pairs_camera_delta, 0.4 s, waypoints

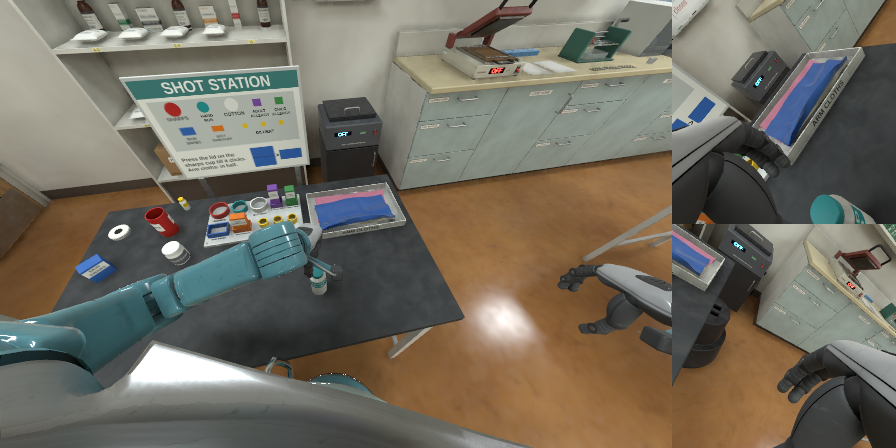R 435 146 403, 0 63 78, 23 -76 61, 62, tips 15 8 124, 21 86 125, 4 85 125. L -54 81 536, 0 63 78, -12 77 -62, 65, tips 15 -7 124, 21 -87 125, 4 -87 125. Base. Camera 608, 0 -63 -78

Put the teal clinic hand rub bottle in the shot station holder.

R: position x=+0 y=+0 z=+0 grip=+1 thumb thumb_x=+0 thumb_y=+0 thumb_z=+0 index index_x=+0 index_y=+0 index_z=+0 middle middle_x=+0 middle_y=+0 middle_z=+0 | L: position x=+9 y=+20 z=-4 rotation rx=+0.1 ry=+0.5 rz=+0.9 grip=+1 thumb thumb_x=+0 thumb_y=+0 thumb_z=+0 index index_x=+0 index_y=+0 index_z=+0 middle middle_x=+0 middle_y=+0 middle_z=+0 | base forward=+0 left=+0 turn_left=+0.0
